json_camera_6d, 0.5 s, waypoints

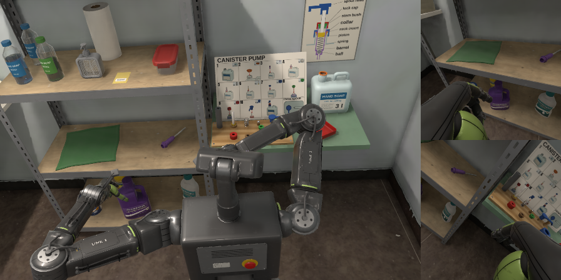R 57 133 1277, 8 76 65, -2 -65 76, 96, tips 15 -12 123, 21 106 124, 4 106 125, -13 107 122, -28 104 102. L -363 213 1389, 46 43 78, 62 47 -63, 51, tips 15 -2 126, 20 -95 127, 5 -41 91, -10 -40 66, -21 -39 60. Base. Camera 1742, -9 -76 -65
{"right": {"position": [0.057, 0.133, 1.277], "rotation": [-0.996, 0.077, 0.037, -0.022, -0.648, 0.762], "gripper": 0.096, "thumb": [0.015, -0.012, 0.123], "index": [0.021, 0.106, 0.124], "middle": [0.004, 0.106, 0.125], "ring": [-0.013, 0.107, 0.122], "little": [-0.028, 0.104, 0.102]}, "left": {"position": [-0.363, 0.213, 1.389], "rotation": [0.637, -0.770, 0.044, 0.615, 0.474, -0.630], "gripper": 0.051, "thumb": [0.015, -0.002, 0.126], "index": [0.020, -0.095, 0.127], "middle": [0.005, -0.041, 0.091], "ring": [-0.010, -0.040, 0.066], "little": [-0.021, -0.039, 0.060]}, "base": [0.000, 0.000, 0.000]}

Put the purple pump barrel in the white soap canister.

{"right": {"position": [0.057, 0.133, 1.277], "rotation": [-0.996, 0.077, 0.037, -0.022, -0.647, 0.762], "gripper": 0.096, "thumb": [0.015, -0.012, 0.123], "index": [0.021, 0.106, 0.124], "middle": [0.004, 0.106, 0.125], "ring": [-0.013, 0.107, 0.122], "little": [-0.028, 0.104, 0.102]}, "left": {"position": [-0.363, 0.213, 1.389], "rotation": [0.638, -0.769, 0.045, 0.615, 0.473, -0.631], "gripper": 0.071, "thumb": [0.015, 0.010, 0.124], "index": [0.015, -0.105, 0.124], "middle": [0.006, -0.043, 0.075], "ring": [-0.010, -0.040, 0.066], "little": [-0.021, -0.039, 0.059]}, "base": [0.000, 0.000, 0.000]}
